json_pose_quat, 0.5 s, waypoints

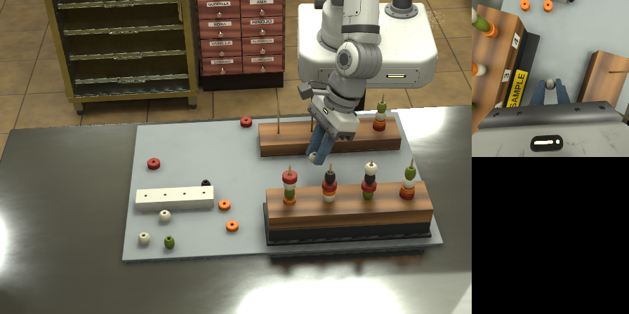R 548 -99 980, 17 -34 -93, -89 -45 0, 21. Camera 1651 -162 1930, -75 -7 -65, -6 100 -4
{"arm": {"position": [0.548, -0.099, 0.980], "rotation": [0.100, 0.837, -0.513, 0.165], "gripper": 0.021}}

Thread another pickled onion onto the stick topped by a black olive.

{"arm": {"position": [0.478, -0.025, 1.045], "rotation": [0.123, 0.760, -0.621, 0.149], "gripper": 0.019}}
